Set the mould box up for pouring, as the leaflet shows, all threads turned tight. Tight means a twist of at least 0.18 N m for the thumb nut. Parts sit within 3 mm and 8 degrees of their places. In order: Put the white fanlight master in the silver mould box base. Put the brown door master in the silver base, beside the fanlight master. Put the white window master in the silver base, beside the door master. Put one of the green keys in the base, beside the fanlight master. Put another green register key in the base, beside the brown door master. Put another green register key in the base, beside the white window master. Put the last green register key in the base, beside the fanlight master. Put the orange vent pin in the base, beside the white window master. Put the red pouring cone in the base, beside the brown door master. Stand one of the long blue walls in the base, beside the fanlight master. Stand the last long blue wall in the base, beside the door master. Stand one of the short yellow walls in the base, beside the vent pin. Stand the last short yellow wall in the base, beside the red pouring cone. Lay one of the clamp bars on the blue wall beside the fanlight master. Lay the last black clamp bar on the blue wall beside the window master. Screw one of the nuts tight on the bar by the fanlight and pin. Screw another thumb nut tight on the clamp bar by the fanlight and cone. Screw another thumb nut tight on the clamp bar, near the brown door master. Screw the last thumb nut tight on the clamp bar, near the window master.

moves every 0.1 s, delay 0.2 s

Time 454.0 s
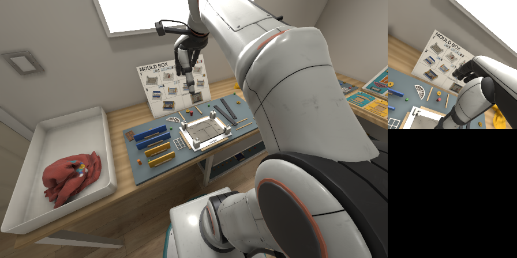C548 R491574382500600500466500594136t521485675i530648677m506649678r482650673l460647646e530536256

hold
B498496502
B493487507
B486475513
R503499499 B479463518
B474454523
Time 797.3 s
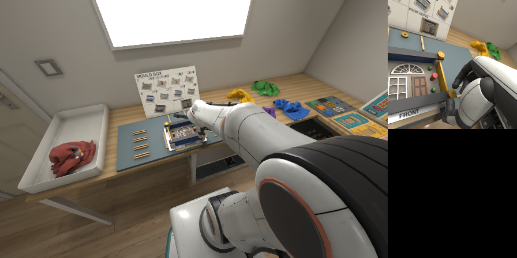C548 R513651375500600499521501598015t524540655i524593657m509562605r486557594l470556585e531536255

R501499501501485500500
R501499501500486501500
R501499500500486501500
R501499500501487501500
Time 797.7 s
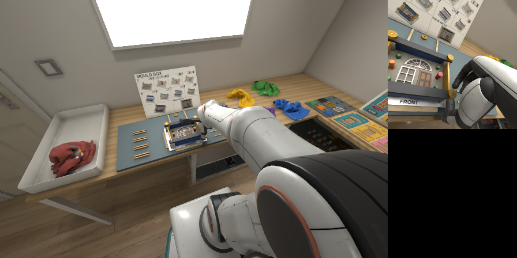C548 R513651375501600499498501600015t524540655i524593657m509562605r486557594l470556585e529536253

R501500500500487500500
R500500501500487500500
R500499501500486501500
R500499500500485501500
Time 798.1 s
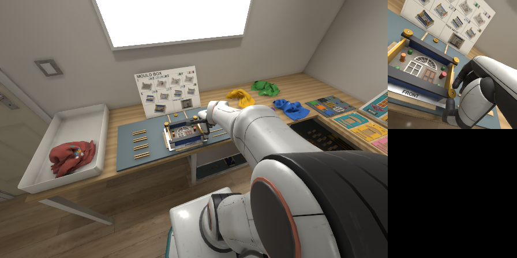C548 R514651376501600500481501598015t524540655i524593657m509562605r486557594l470556585e528536255

R500499501500484501500
R500500501500482500500
R500500501500481500500
R500500500500482501500
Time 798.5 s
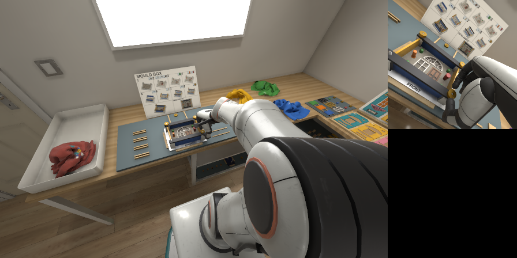C548 R514651376501600500458501591015t524540655i524593657m509562605r486557594l470556585e527535259

R500500500500482501500
R500500500500479501500
R500500500500471500500
R500500501500464500500
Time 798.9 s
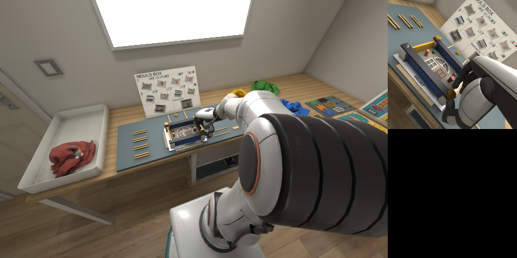C548 R513651376501600500430500571015t524540655i524593657m509562605r486557594l470556585e527535266

R500500501499459500500
R500501500498452500500t500503499i500497499m500500499r500500499l501500499
R499501499498447500500t500502500i500498500m500500501r499500500l501500500
R499501499498443500500t500502499i500497499m500500499r500500499l500500499
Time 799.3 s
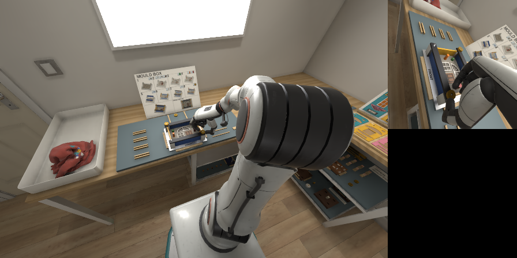C548 R513651376501600502401501513013t524542654i524592656m509561604r486557593l470556584e530536284

R499501499498448500500t501504499i501495498m500500496r500501496l500500497
R500501499497469500500t500499500i500499500m500501501r501500500l501500500
Rt500502500i500497500m500501500r500500499l501500499
Rt500499501i500502501m500500503r500500503l500500502
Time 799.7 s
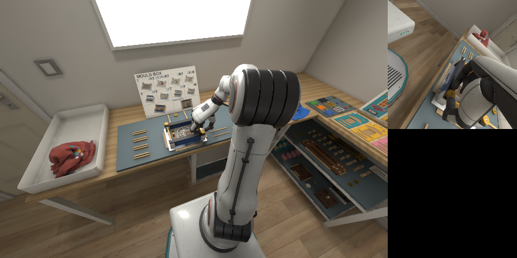C548 R512651376500600501411500455010t525544654i525589655m509561602r486557591l470556583e531541302

R501500499499500499500m500500502
hold
hold
Rt500503500i500497500
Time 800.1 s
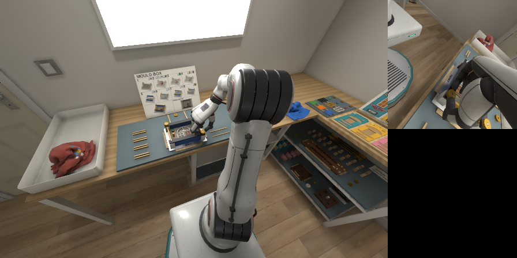C548 R512651376500600500411500454011t525543654i525591656m509562605r486557594l470556585e531542304

Rt500505500i500495500
Ri500495500
Rt500499500i501495500
Rt500500499i500499499
Rt500503498i500497498m500500497r500500497l501500498
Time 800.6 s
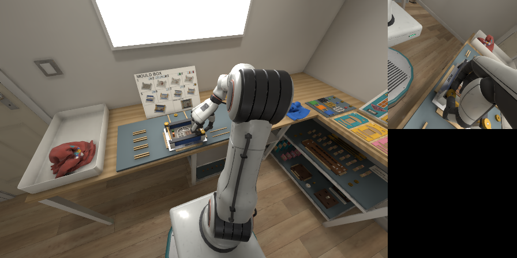C548 R512651376501600500411500454008t525545655i525586657m509562606r486557594l470556585e531542304

Rt501507497i501495497m500499495r500500496l501501496
Ri501494497r500500496
R500499499501506500500t500507498i501493498m500500495r500500496l501501496
R500500499501527500500m500500495r500500496l501501497
R501500499501547500500r500500496l501501497
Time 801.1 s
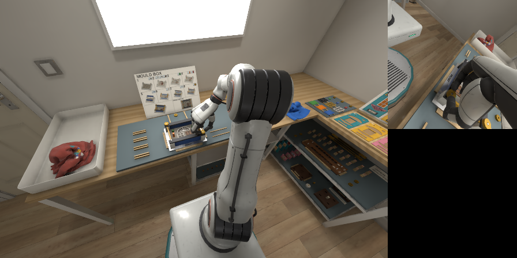C548 R512651376501600500411500455006t525546654i525586656m509561601r486557590l470557581e531541303

R502500499501555500500m500500496r499501496l500501497
R502500499501556500500t501507497i501494497m500500496r499501496l500500497
R502500499501550500500t502508497m500500496r500501496l500500497
R501500498502543500500m500501496r500501496l500501497
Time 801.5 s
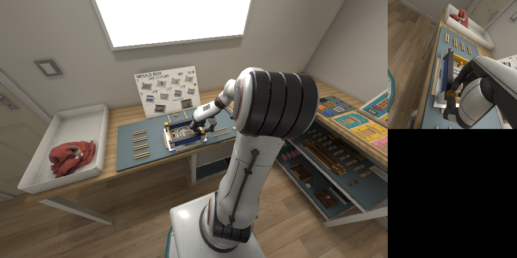C548 R513651376501600499405502531006t524546654i525585656m509561594r486558584l470558576e530536283

R501500498502539499500
R500500498502530499500m500502498r499502498l500501498
R500499499502522500500
R500500499501519500500
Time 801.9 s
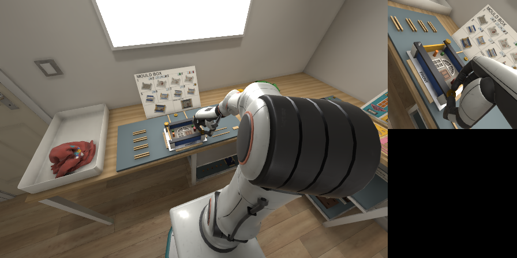C548 R513651376501600499434502575006t524546654i525585656m509562590r486559581l469559573e527535266

R500500499501519499500
R500500499500518499500m500501499r500502499
R500500498500518499500
R500500499500516499500
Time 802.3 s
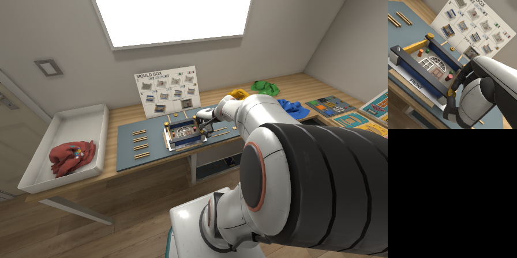C548 R514651376500600499462501592007t524546654i525586656m509564589r486560580l469559572e527535259

R499500499501515499500
R500500499500514499500
R500500499500513500500
R500500499500513500500
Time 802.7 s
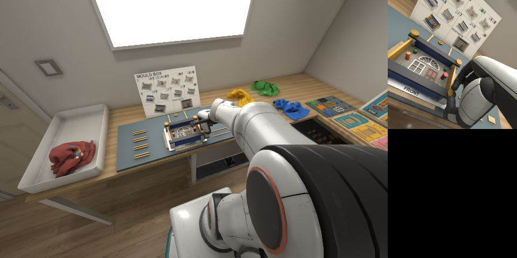C548 R514651376500600500484500599007t524547654i525586656m509564589r486561579l469559572e528536254

R500500499500513499500
R500500499500514499500
R499500499500514499500
R499500499500515499500
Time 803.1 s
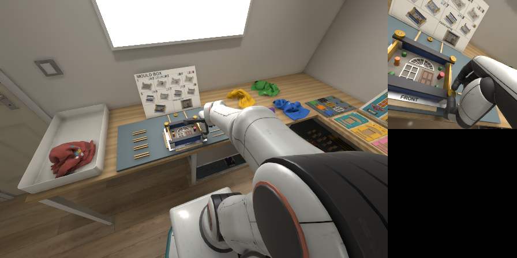C548 R513651376500600500501500600007t524547654i525586656m509564589r486561579l469559572e529536253

R500500499500518499500
R500500499500521499500
R500500499500522499500
R500500500500522499500
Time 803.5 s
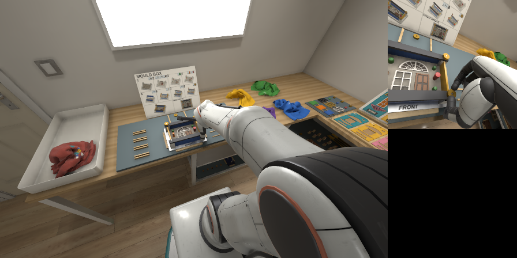C548 R513651375499600500530501596007t524547654i525586657m509564589r486561579l469559572e531536255

R500500499500524499500
R499500499500533499500
R499500499499544499500t501506498
R499500499499551499500
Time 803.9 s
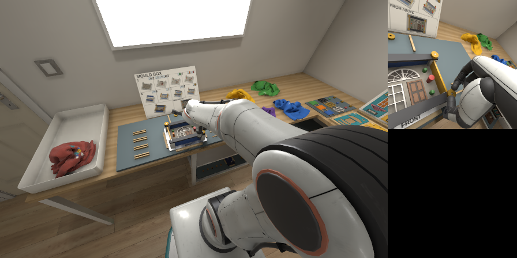C548 R513651375499600500558500581007t525547654i525586657m509564589r486561579l469559572e530535263

R499500499499555499500
R499501499499557499500
R498501500499558500500
R498501500499558500500
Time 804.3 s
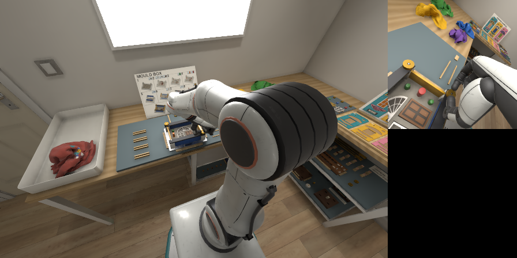C548 R513651374500600500599500517007t525547654i525586657m509564589r486561579l469559572e520537286

R499501500499558500500
R499501500499558500500
R499501500499557501500
R499501500499558501500
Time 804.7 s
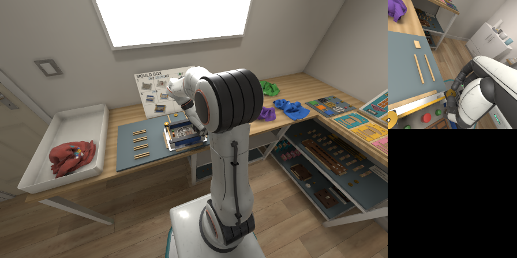C548 R513651374501600501576500436007t525547654i525586657m509564589r486561579l469559572e515543306

R500501501500558501500t500505498
R500501501500558501500t500503499i500497499
R500501500500556502500t500500501i500501500
R501500500500523502500t500499500
